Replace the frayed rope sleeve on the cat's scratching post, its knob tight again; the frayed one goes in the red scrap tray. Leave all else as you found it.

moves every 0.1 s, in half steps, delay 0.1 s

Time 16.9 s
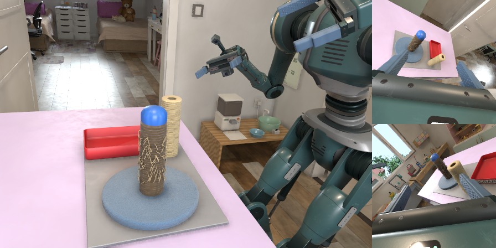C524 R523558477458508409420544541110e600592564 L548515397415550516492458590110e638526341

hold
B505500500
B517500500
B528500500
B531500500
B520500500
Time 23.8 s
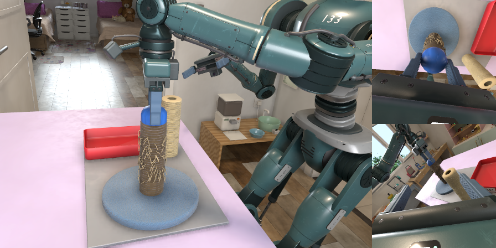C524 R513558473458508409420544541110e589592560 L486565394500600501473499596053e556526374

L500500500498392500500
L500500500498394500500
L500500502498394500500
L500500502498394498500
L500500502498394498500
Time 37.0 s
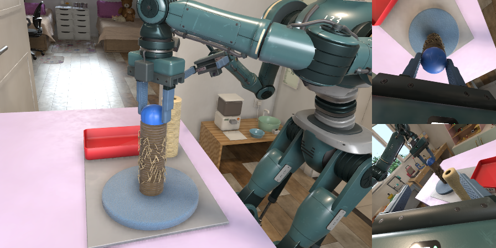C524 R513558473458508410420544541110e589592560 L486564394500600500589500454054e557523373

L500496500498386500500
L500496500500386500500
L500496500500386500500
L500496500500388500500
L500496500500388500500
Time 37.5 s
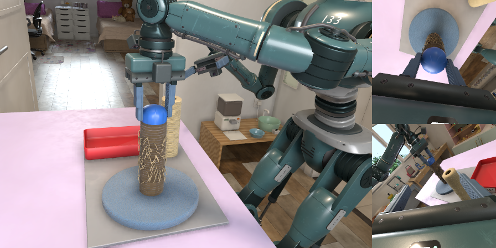C524 R513558473458508410420544541110e589592560 L486564394500600500585500553054e557524374

L500496500500386500500
L500496500500386500500
L500496500498386500500
L500496500498386500500
L500496500498386500500
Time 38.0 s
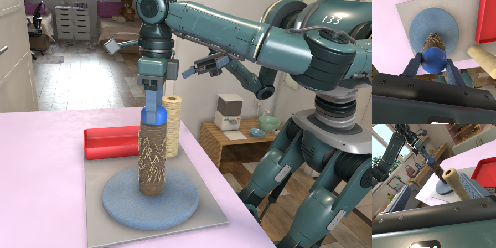C524 R513558473458508410420544541110e589592560 L486564394500600500496500600054e556525374

L500496500498386500500
L500496500498386500500e497508506
L500496500498388500500
L500496500498388500500
L500496500498386498500
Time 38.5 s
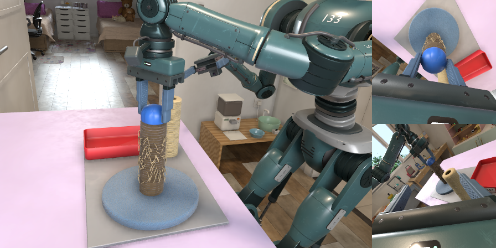C524 R513558473458508409420544541110e589591560 L486564394500600500412499548054e556527374

L500496500500386498500
L502496500500386498500
L500496500500388498500
L500496500500394498500
L500496500500434498500
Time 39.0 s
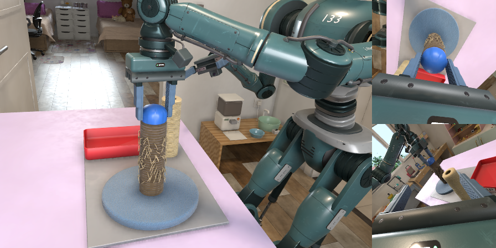C524 R513558473458508410420544541110e589591560 L486564394500600500415500447054e556528375

L500496500500476498500
hold
hold
L500500500500500500511
L500502500502508500500
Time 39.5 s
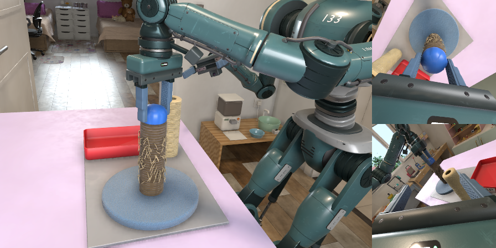C524 R513558473458508410420544541110e589591560 L486564394500600500434500425054e556529375

L500504500502546498500
L500504500500588498500
L500502502500610500500
L502500500502614500500
L502500498500614500500
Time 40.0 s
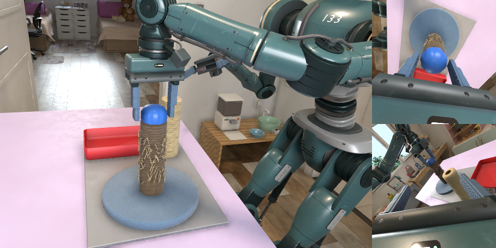C524 R513558473458508410420544541110e589591560 L486564394500600500405500468065e556528375

L500500500500612500500
L500500500500614500500
L500500500502612500500
L500500500502614500500
L500500500500612500500
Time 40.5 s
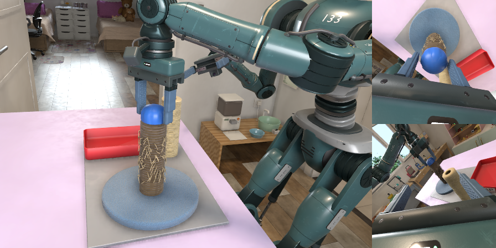C524 R513558473458508410420544541110e589591560 L486565394500600500425500567065e556526374

L500500500500612500500
L500498500500614500500e498500502
L500500500500614500500
L500500500500614500500
L500500500502614500500
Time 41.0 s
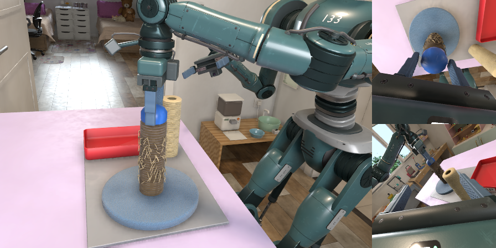C524 R513558473458508409420544541110e589592560 L486565394500600500520500598065e556525374

L500500500502612500500
L500500500500612500500
L500500500500614500500
L500500500500614500500
L500500500500614500500
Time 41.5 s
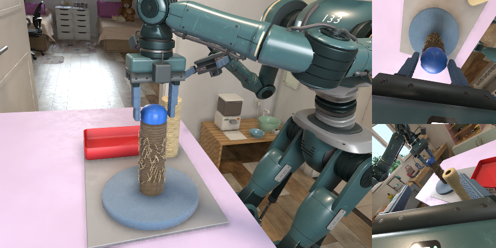C524 R513558473458508409420544541110e589592560 L486565394500600500595500532065e557524373

L500498500500614500500
L500500500500612498500
L500500500500612498500
L500500500500614500500
L498500500502614500500
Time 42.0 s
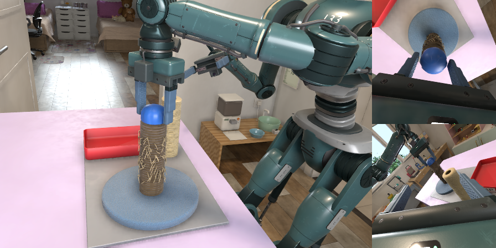C524 R513558473458508410420544541110e589592560 L486565394500600500575500434065e557523373

L500500500502604500500
L500500500500566500500
hold
hold
L500500500500500500482
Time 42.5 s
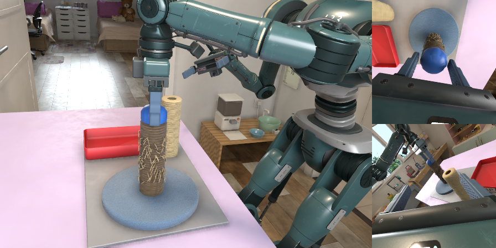C524 R513558473458508409420544541110e589592560 L486564394500600500513500401065e557522373

hold
hold
L500502500
L500502500500492500500
L500500500500454500500
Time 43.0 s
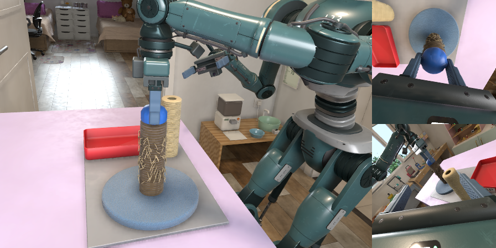C524 R513558473458508410420544541110e589592560 L486564394500600500513500401053e557522373

L500500500500412500492
L500498500500392500500
L500498500500388500500
L500496500500386500500e498508502
L500496500500386500500
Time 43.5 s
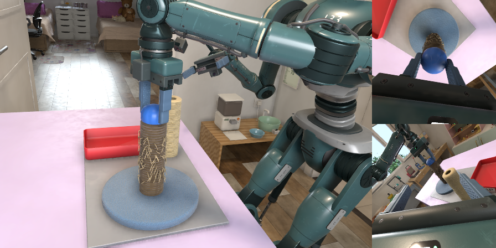C524 R513558473458508410420544541110e589592560 L486564394500600500577500436053e557522373

L500496500498386500500
L500496500498388500500
L500496500500386500500
L500496500500384500500
L500496500498384500500
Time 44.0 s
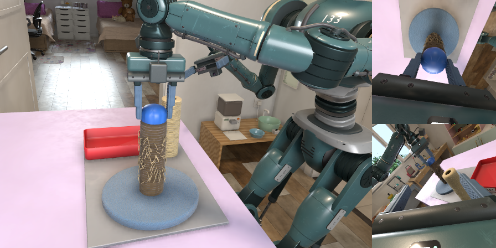C524 R513558473458508409420544541110e589592560 L486564394500600500594500534053e557524373

L500496500500388500500
L500496500500388500500
L500496500500386500500
L500496500500386500500
L500496500498386500500
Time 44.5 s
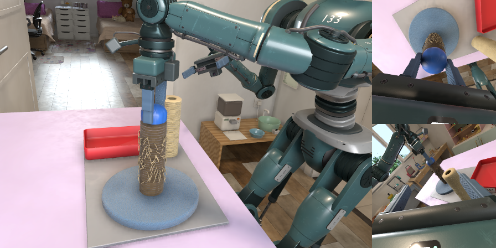C524 R513558473458508410420544541110e589592560 L486564394500600500518500598053e557525374

L500496500498386500500
L500496500498386500500
L500496500498386500500
L500496500498388500500
L500496500498388500500e497508506
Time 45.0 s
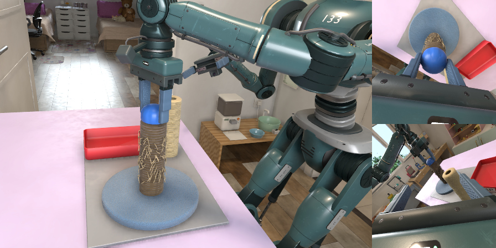C524 R513558473458508409420544541110e589592560 L486564394500600500423500564053e556526374

L500496500498388498500
L500496500498386498500
L500496500498386500500
L502498500500386500500
L502502500500394500500
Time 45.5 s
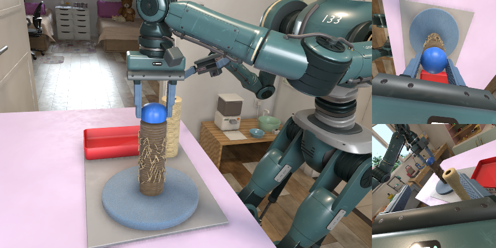C524 R513558473458508410420544541110e589592560 L486563394500600500406500466053e556527375

L500500500500432498500
L500500500
L500500500500496500500
hold
hold
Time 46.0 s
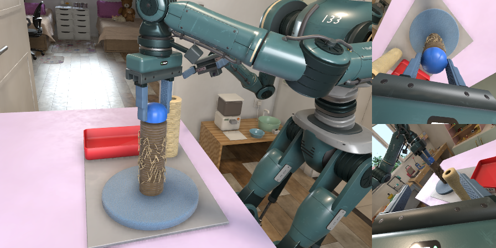C524 R513558473458508410420544541110e589592560 L486563394500600500435500424053e556528375

R494498485504500501500 L500486500
R489498466508500501500 L500468500
R483496444514502502500 L501452494500500502500
R476496427520502501496 L502444486499500506500
R472494414524502502500 L503460468499500518500
